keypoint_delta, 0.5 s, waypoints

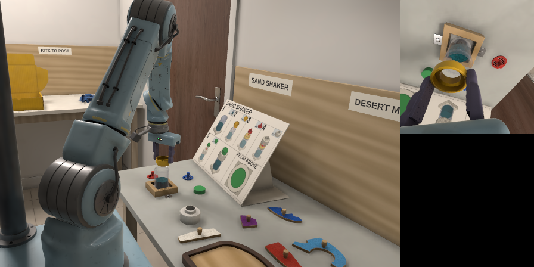R -126 388 1023, 0 100 -1, -87 0 49, 49. Base. Camera 510, 1 28 96, 100 -5 0

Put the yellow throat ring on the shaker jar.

R496506507492501503504500497 B500500500
